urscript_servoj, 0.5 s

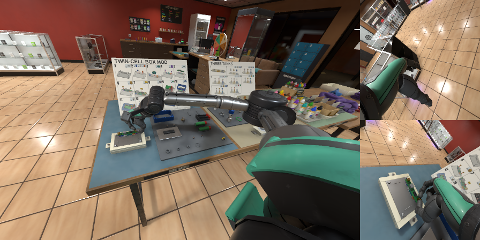R joints 92 64 -87 116 60 -58 44, 537 -194 36, 5 0 -100, 96 26 5, 0, tips 17 35 106, 21 54 108, 6 46 62, -10 43 56, -22 42 51. L joints 109 68 -60 106 69 -112 58, 477 359 298, 0 0 -100, -85 -53 0, 96, tips 15 12 123, 21 -106 124, 4 -106 125, -13 -107 122, -28 -104 102. Torso joints 232. Base. Head -40 30. Camera 130 -59 399, 59 -56 -59, -64 -76 9
servoj([1.5984, 1.1243, -1.5152, 2.0159, 1.0395, -1.0156, 0.7593]) # right
rq_move(255) # right
set_thumb([0.017, 0.035, 0.106]) # right
set_index([0.021, 0.054, 0.108]) # right
set_middle([0.006, 0.046, 0.062]) # right
set_ring([-0.010, 0.043, 0.056]) # right
set_little([-0.022, 0.042, 0.051]) # right
servoj([1.9010, 1.1799, -1.0503, 1.8514, 1.1969, -1.9507, 1.0072]) # left
rq_move(0) # left
set_thumb([0.015, 0.012, 0.123]) # left
set_index([0.021, -0.106, 0.124]) # left
set_middle([0.004, -0.106, 0.125]) # left
set_ring([-0.013, -0.107, 0.122]) # left
set_little([-0.028, -0.104, 0.102]) # left
set_torso([0.232])
set_base([0.000, 0.000, 0.0000])
set_head([-0.7038, 0.5224])

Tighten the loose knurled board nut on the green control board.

servoj([1.5984, 1.1239, -1.5157, 2.0155, 1.0390, -1.0164, 0.7593]) # right
rq_move(223) # right
set_thumb([0.018, 0.025, 0.106]) # right
set_index([0.019, 0.066, 0.108]) # right
set_middle([0.006, 0.045, 0.066]) # right
set_ring([-0.010, 0.041, 0.058]) # right
set_little([-0.022, 0.042, 0.053]) # right
